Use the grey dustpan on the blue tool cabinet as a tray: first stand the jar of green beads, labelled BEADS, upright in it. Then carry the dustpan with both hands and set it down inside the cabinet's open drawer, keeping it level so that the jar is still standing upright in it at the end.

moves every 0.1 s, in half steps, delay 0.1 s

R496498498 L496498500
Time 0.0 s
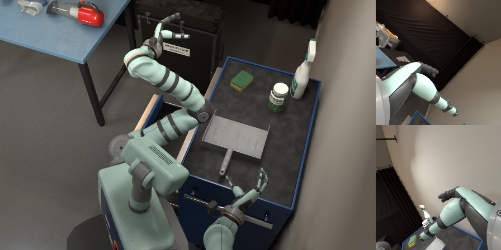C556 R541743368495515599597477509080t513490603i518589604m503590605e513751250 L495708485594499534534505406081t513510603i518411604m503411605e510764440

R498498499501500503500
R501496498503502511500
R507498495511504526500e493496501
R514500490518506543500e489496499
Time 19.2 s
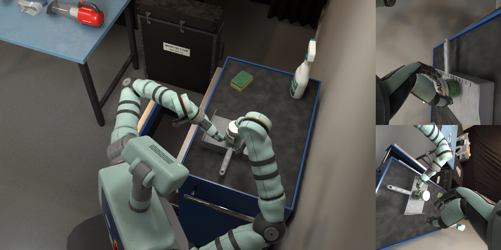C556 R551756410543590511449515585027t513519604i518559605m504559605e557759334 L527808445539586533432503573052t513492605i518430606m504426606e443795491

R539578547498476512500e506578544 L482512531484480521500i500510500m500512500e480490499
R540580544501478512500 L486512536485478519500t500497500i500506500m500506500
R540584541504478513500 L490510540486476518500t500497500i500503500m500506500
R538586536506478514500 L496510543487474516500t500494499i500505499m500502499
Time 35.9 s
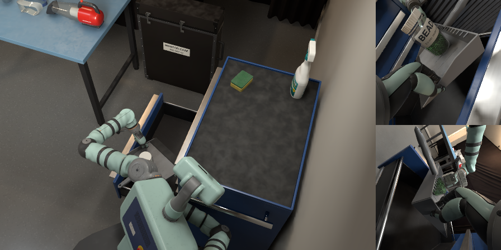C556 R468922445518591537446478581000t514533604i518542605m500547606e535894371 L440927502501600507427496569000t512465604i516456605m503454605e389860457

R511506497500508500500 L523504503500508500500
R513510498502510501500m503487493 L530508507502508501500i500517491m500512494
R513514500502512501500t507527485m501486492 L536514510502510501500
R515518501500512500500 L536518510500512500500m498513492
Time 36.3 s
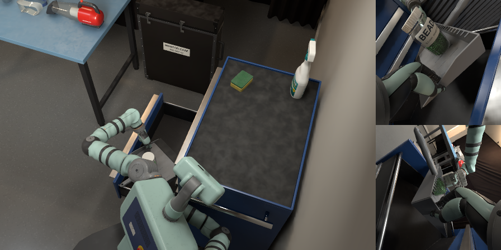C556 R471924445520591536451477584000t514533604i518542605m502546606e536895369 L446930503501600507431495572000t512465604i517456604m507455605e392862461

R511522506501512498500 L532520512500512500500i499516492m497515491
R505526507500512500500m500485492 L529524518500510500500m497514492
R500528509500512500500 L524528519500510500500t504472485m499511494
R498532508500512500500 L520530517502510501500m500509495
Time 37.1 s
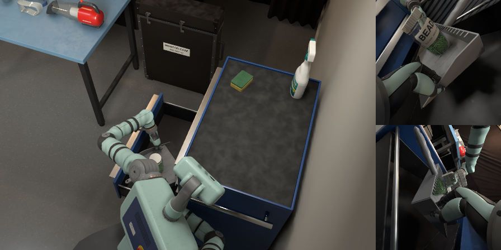C556 R474939449525591532465478591000t514533604i518542605m503546606e529901366 L459945510502600507444496583000t512465604i518456605m503454605e406873473

R507530499500508500500e486514488 L523528503500506500500t504473485m501511494
R509528500500508500500e486514488 L521526502502506501500
R507522499e485516485 L520520501
R507516499503504499500e487512486 L515516501503504499500
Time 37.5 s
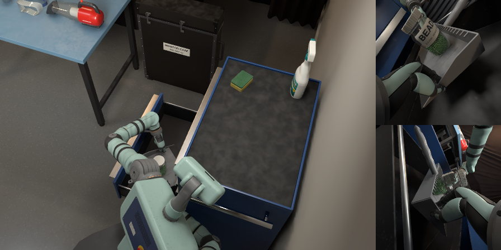C556 R476946449527591530470478593000t514533604i518542605m503546606e525905363 L464952511502600506448496585000t513465604i518456605m504455605e413879476

R505512498503504499500e491506491 L512512499501504498500
R504510497500504500500 L510508498500502500500
hold
hold
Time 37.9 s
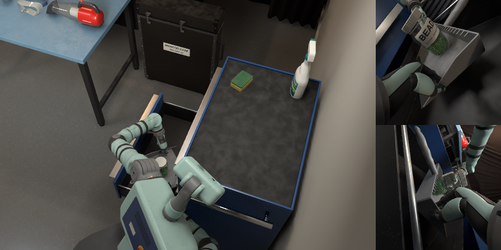C556 R477950449528591530472478593000t514533604i518542605m503546606e523907361 L467956512502600506450496586000t513465604i518456605m504455605e417882477

hold
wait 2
R502496501
hold
hold
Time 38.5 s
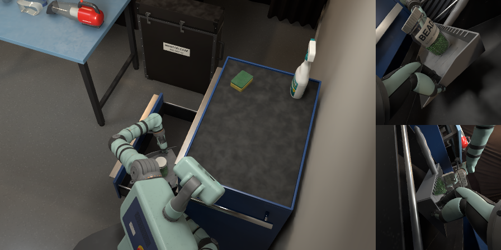C556 R478950449528591530472478593000t514533604i518542605m503546606e523907361 L467956512502600506450496586000t513465604i518456605m504455605e417882477

hold
R501500498 L501500498
R501506498 L502506496
R504510497498500499500 L503512495
R505512498496500498500 L505516496
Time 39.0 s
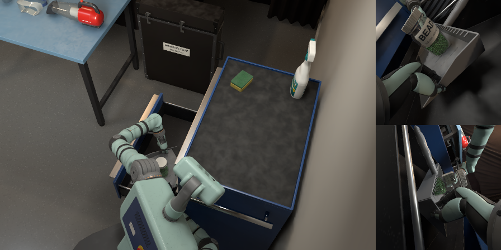C556 R478951449528591530472478593000t514533604i518541605m503545606e523907361 L467957512502600506450496586000t513465604i518456605m504455605e417883477

R506514497496502498500 L505520496498500499500
R505514496496502498500e491506495 L505524494
R505514496496500498500e489508492 L507526495498500499500
R506514497497500496500e490508493 L508526493496500498500
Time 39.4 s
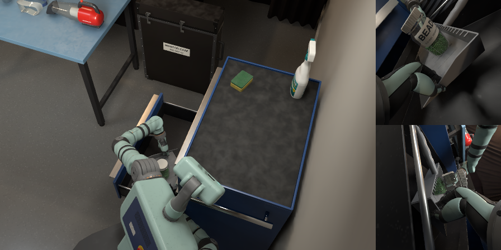C556 R479955449529592527472481594000t514533604i518541605m503545606e522908360 L468963511503600505450497586000t513465604i518456605m504455605e420887476

R505514494 L506526492496500498500
R505514496498502499500 L506526492498500499500
R505514496496502498500 L505524491498500499500
R503512495 L504524493498500499500
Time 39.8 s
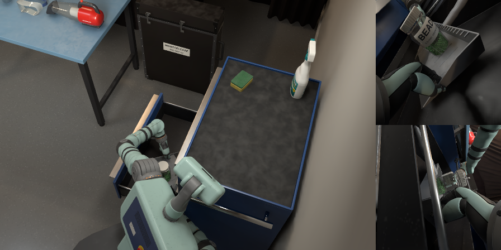C556 R481959448530592525471484594000t514533604i518541605m503545606e521909359 L470970510504600502450500586000t513465604i518456605m504455605e425892476

R503510495498500499500 L504520493498500499500
R502508496498500499500 L502516492498500499500
R502504496 L501510494
R501502498t506528485i498484492m501486491 L500508496500500500500
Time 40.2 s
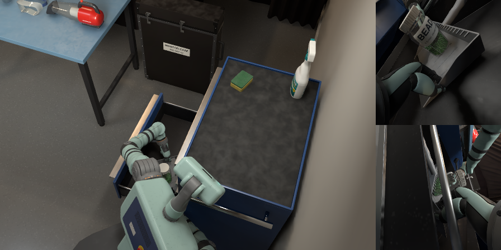C556 R481963447531592523471486595000t514533604i518541605m503545606e521909359 L471976508505600500450503586000t513465604i518456605m504455605e430895475

R501502498 L502504496
R499500497 L502500496500500500500
L499498497
hold
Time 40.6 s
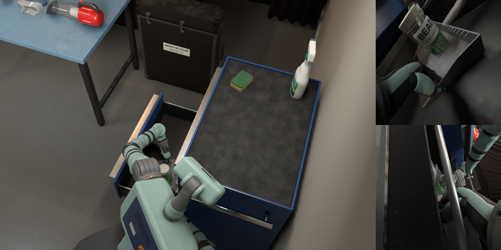C556 R482964447531592523471486595000t513533604i517541605m504545606e520909359 L471978508505600499450503586000t513465604i518456605m504455605e432897475

hold
Rt507522490i499488495m500488493
Rt506515494i500493497m500490494
Rt506511496i499495498m500492495
Rt504509497i498497499m500493497
